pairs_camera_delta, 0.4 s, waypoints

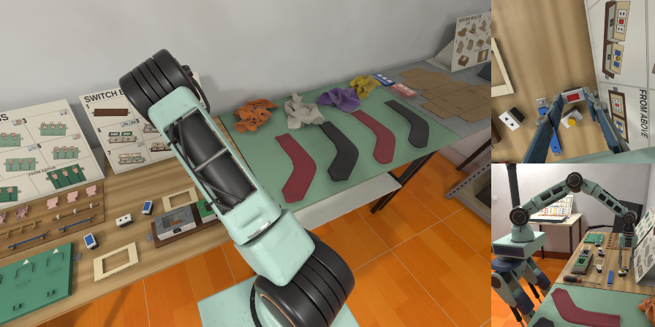R -223 -39 878, 0 66 76, -46 -67 58, 43. Base. Camera 688, 0 -65 -76

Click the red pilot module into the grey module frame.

position x=+0 y=-10 z=-72 rotation rx=+0.2 ry=-0.2 rz=-0.2 grip=-9
